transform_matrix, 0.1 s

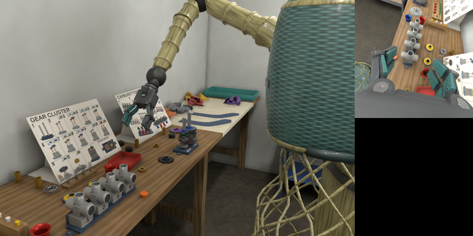R 684 -45 255, 25 64 -73, 93 -36 0, 85. Base. Camera 398 1028 601, 11 -95 -28, -99 -12 2
matrix: 0.264 0.932 0.247 0.684 0.676 -0.362 0.642 -0.045 0.688 -0.002 -0.726 0.255; gripper: 0.085
base: 0.000 0.000 0.000

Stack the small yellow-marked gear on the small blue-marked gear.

matrix: 0.264 0.932 0.249 0.684 0.675 -0.362 0.642 -0.046 0.689 -0.002 -0.725 0.255
base: 0.000 0.000 0.093
